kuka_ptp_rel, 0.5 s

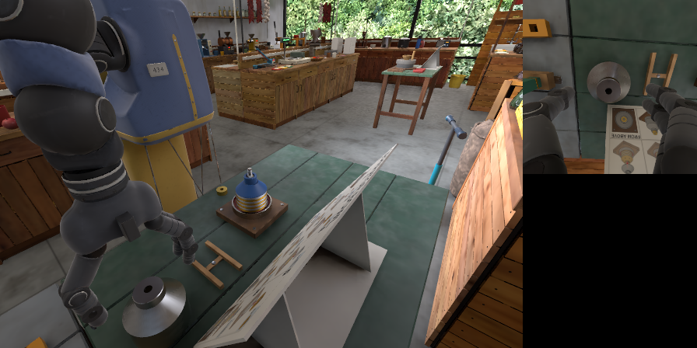R joints 124 61 -130 110 -76 12 48, 679 -478 122, -1 0 -100, 5 100 0, 120, tips 0 -72 177, 15 70 178, -15 70 178. Torso joints 628. Base. Camera 977 -547 452, -53 67 -52, 80 60 -3

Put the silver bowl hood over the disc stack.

PTP_REL {A1 -1.13, A2 0.13, A3 -0.06, A4 -0.21, A5 0.78, A6 -0.80, A7 -0.17}
GRIP(120.4)
